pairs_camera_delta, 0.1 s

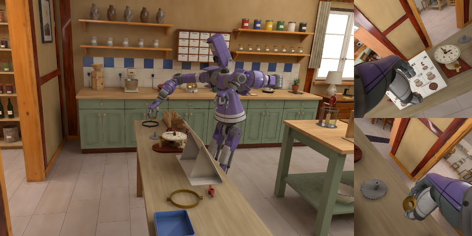R -205 -10 2328, -5 96 27, -84 11 -53, 36, tips 15 18 125, 24 69 126, 6 69 125, -10 42 56. L 290 -72 1787, -5 96 28, 96 -3 26, 56, tips 15 -11 125, 24 -83 126, 6 -82 125, -10 -40 66. Base. Camera 779, 5 -96 -27

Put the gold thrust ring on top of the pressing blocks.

R: position x=+39 y=-19 z=-17 rotation rx=+0.3 ry=-9.5 rz=-3.2 grip=-15 thumb thumb_x=+1 thumb_y=+16 thumb_z=-3 index index_x=-1 index_y=-9 index_z=-2 middle middle_x=-1 middle_y=-8 middle_z=-2 ring ring_x=+0 ring_y=+1 ring_z=+0 | L: position x=+0 y=+0 z=+0 grip=+1 thumb thumb_x=+0 thumb_y=+0 thumb_z=+0 index index_x=+0 index_y=+0 index_z=+0 middle middle_x=+0 middle_y=+0 middle_z=+0 ring ring_x=+0 ring_y=+0 ring_z=+0 | base forward=+0 left=+0 turn_left=+0.0
